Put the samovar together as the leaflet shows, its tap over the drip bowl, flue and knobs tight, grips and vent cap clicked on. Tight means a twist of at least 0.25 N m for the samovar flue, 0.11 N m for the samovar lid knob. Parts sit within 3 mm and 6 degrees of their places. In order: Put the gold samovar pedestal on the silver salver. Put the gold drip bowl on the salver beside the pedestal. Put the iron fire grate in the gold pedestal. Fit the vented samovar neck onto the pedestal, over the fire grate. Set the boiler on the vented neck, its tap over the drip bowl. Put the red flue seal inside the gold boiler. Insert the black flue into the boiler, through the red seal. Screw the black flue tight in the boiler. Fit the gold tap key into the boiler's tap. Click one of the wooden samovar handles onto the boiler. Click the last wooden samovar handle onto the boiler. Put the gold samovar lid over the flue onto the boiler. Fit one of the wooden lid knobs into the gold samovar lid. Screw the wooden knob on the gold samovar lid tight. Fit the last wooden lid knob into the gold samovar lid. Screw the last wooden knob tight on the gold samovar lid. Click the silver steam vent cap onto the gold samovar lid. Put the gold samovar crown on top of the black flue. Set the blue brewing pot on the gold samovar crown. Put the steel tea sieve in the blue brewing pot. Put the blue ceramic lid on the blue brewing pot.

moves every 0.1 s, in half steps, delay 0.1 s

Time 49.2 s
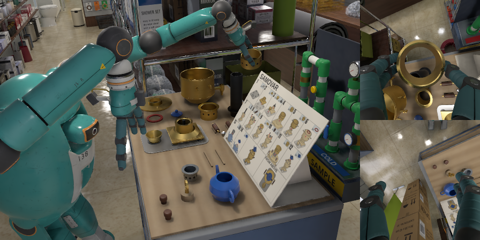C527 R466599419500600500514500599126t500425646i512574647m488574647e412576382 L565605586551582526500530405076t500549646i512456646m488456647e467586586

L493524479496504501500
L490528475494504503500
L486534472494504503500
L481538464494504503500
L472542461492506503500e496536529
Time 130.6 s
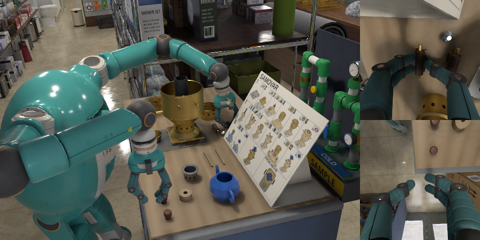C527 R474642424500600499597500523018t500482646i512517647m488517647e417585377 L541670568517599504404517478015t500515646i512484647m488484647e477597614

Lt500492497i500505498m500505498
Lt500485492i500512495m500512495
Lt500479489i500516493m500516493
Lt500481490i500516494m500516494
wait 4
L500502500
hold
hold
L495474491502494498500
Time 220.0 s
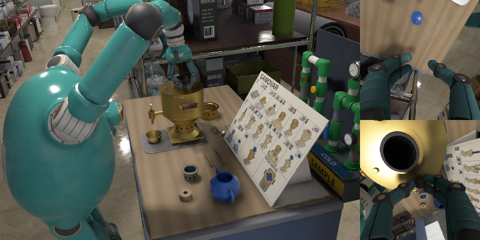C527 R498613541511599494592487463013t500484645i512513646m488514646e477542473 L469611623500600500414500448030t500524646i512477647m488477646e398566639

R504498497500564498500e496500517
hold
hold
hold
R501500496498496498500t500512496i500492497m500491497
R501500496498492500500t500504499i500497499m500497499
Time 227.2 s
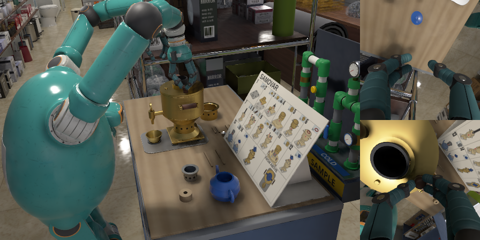C527 R498613541510599491581487443012t500483645i512511646m488514646e477542475 L469610623500600500414501448030t500524646i512477647m488477646e397566639

hold
hold
R504500497500496500500t500511496i500494497m500491497
R504500497500492500500t500504499i500498499m500497499
R504498497498490500500t500499500i500501500m500501500
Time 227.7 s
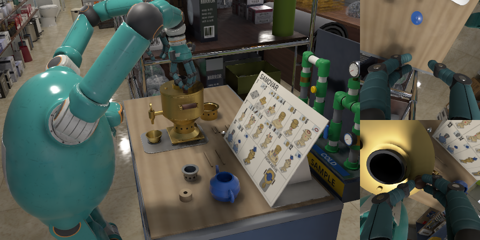C527 R498613541510599491579487440013t500483645i512511646m488514646e477542475 L469610623500600500414501448030t500524646i512477647m488477646e397566639

R502498498498490498500t500498500i500502500m500502500
R502498498500490498500t500498499i500503500m500504500
R500496498500484500500t500498499i500504500m500504500
R500496498498458500500i500503500
R498496498498432500500
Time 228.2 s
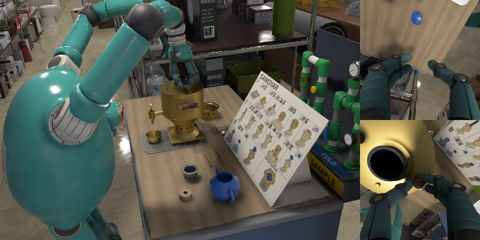C527 R499612540511599492586486452021t500478645i512515646m488517646e478543473 L469610623500600500414501448030t500524646i512477647m488477646e397566639

R498502498500420500500i500502500m500502500
R499508496500422502500t500501500i500504500e520516473
R500506498500452502500t500501501m500502500
R500502500500484500500
hold
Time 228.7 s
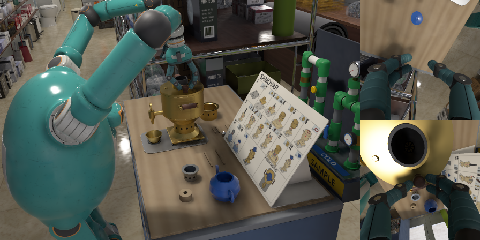C527 R499613540514599499599487507024t500479645i512519646m488520646e482546467 L469610623500600500414500448030t500524646i512477647m488477646e397566639

hold
R500500500500496500500t500504500i500497500m500496500
R500500500500492500500t500505500i500496500m500495500
R500500500500492500500t500502500
R500500500500494500500t500499500i500496501m500495500
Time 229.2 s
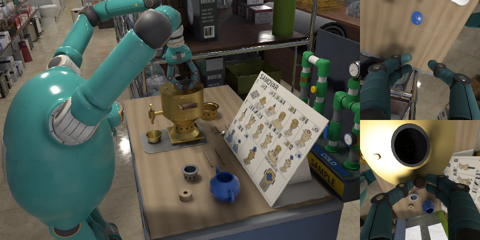C527 R498613540514599500598486511018t500482646i512517646m488517647e483546467 L469610623500600500414501448030t500524646i512477647m488477646e397566639

R500500500500498500500i500496500m500495500
R500500500500506500500i500501500m500495500
R500502500500510500500m500495500
R500502500500514500500t500505499i500496499m500497499
R500500502500536500500t500512496i500490497m500492497
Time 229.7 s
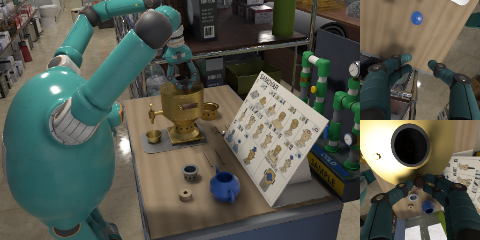C527 R499613540514599499599486508017t500480646i512517647m488512647e482546467 L469610623500600500414501448030t500524646i512477647m488477646e397566639

R500500502500560500500t500512495i500490497m500492496
R501500504500572500500t500514494i500489496m500491495e481486525
R502498502500568500500t500515493i500488495m500490495
R502498502502542498500t500517492i500486494m500489495
R504502499500516498500t500519491i500485493m500487494
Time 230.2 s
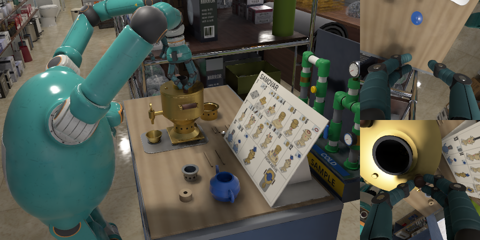C527 R498613540511599492589486456012t500483645i512513646m488510645e479544473 L469610623501600500414501448030t500524646i512477647m488477646e397566639

R504500499t500521490i500483493m500485493
Rt500522490m500484493
Rt500517493i500487495m500488495
R504500499500496500500t500506498i500496499m500496499
R504500499500492500500t500499500i500501500m500501500
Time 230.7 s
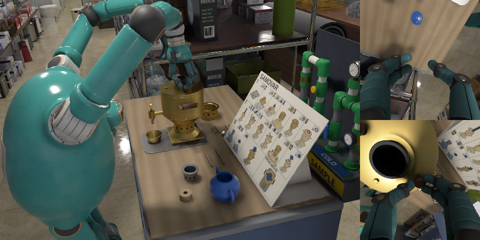C527 R498613540512599492588486455012t500483645i512514646m488510646e479544473 L469610623500600500414501448030t500524646i512477647m488477646e397566639

R504498499500492500500t500498500i500502500m500502500
R502498500500490500500t500497500i500503500m500504500
R502496500500490500500i500503500
R500496500500488500500
R500496498500470500500e502500486
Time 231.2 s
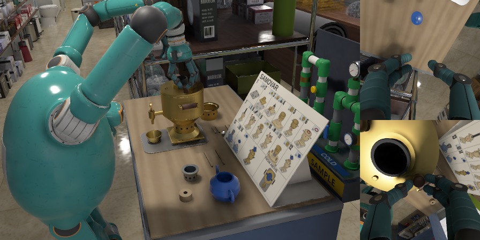C527 R499612540512599493593486466020t500479645i512518647m488514646e480544472 L469610623500600500414501448030t500524646i512477647m488477646e397566639

R498498498500450500500i500502500m500503500
R498502498500440500500t500501500m500505500
R500506498500444500500i500502500
R500506498500466500500m500504500
Rt500499500
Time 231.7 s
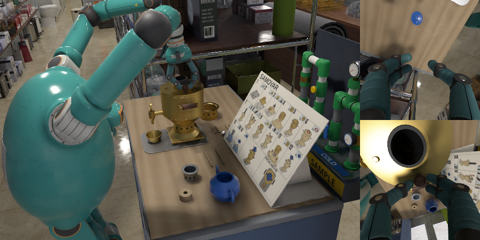C527 R499613540514599499599486506023t500479645i512520647m488519646e483547467 L469610623500600500414501448030t500524646i512477647m488477646e397566639

hold
Rm500501501
R500502500500500502500t500504501i500496500m500497501
R500502500500496502500t500504500i500495500m500496500e498496500
R500500500500492500500t500505500i500495500m500495500
R500498500500490498500t500501500i500495500m500495500
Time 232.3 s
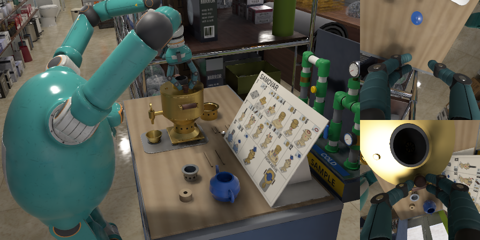C527 R499613540514599500599486509019t500481646i512517647m488518647e482546467 L469610623500600500414501448030t500524646i512477647m488477646e397566639

R500500500500492500500i500499500m500495500
R500500500500500500500m500495500
R500500500500506500500i500500499m500495500
R500500500500508500500m500495500
R500500500500514500500t500506498i500495498m500497498
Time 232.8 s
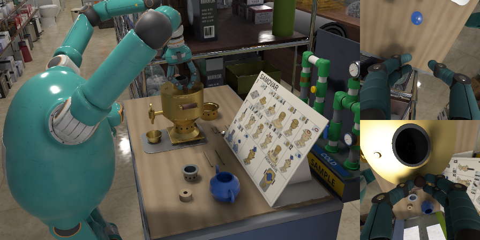C527 R499613540514599500599486510016t500481646i512517647m488512647e482546467 L469610623500600500414500448030t500524646i512477647m488477646e397566639

R500500500500536500500t500514494i500488496m500491495
R500500502500560500500t500519492i500485495m500488494
R503500504500572500500e482486529
R503500504500570500500t500519491i500484494 Le503508504
R505500503500544498500t500522490i500483493m500490496
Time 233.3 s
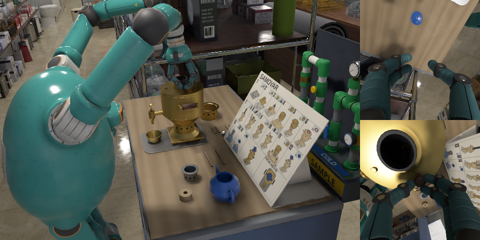C527 R498612540512599493593486465010t500483645i512515646m488506644e479544472 L469610623501600500414501448030t500524646i512477647m488477646e397566639

Rt500523488i500481492m500490496
R504502501502504500500
Rm500491496
hold
R506502501500500500500t500517492i500485494m500494497
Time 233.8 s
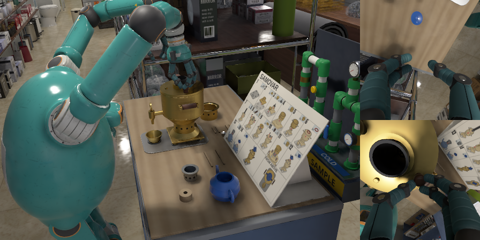C527 R498612540512599492588486454009t500484645i512515646m488505644e479544473 L469610623501600500414501448030t500524646i512477647m488477646e397567639

R506502501500496500500t500506498i500495498m500498499
R504502501500494500500t500499500i500501500m500501500
R504500501502492500500t500498500i500502500m500503500
R504500501502492500500t500497500i500503500m500504501
R502498502500490500500t500497500i500504500m500505501
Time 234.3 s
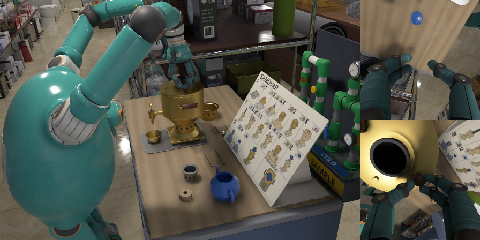C527 R498612540512599493590486458013t500481645i512517647m488506644e479544472 L469610623500600500414500448030t500524646i512477647m488477646e398567639

R500496502500484500500i500503500m500505501
R500492500500448500500e505502481
R497490496498410502500t500501500m500507501e516510469
R499492494498394502500t500501500m500508501e523518462
R501500496500392500500t500500501m500507501e529526462
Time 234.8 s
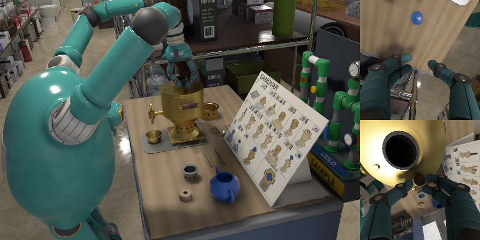C527 R498610540514599499599486506021t500479645i512520647m488514645e482546466 L469610623501600500414501448030t500524646i512477647m488477646e397566639

R502500498500392500500t500499500m500505501
R502498498500390500500e528532470
R501498496500390500500
R501502496498390500500
R504504499498390500500e525534488
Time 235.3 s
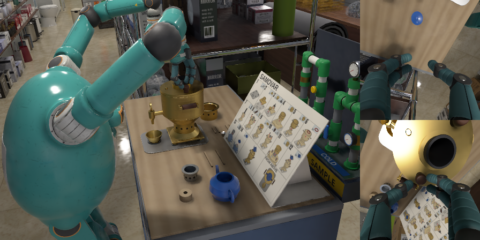C527 R499610539508599511546486588024t500479645i512520647m488520646e490556458 L469610623501600500414501448030t500524646i512477647m488477646e397567639

R506500501500392502500
R504504501498392502500
R502508502500390500500e522534511
R502510502500390500500e518532516
R502510502500398500500e517530520
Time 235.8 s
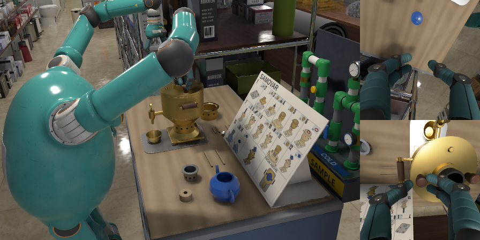C527 R500611539494599512448487584024t500479645i512520647m488520646e496565460 L469610623500600500414501448030t500524646i512477647m488477646e397567639

R502508502500436500500e510518515
R500506502500478500500
R500498500
hold
hold
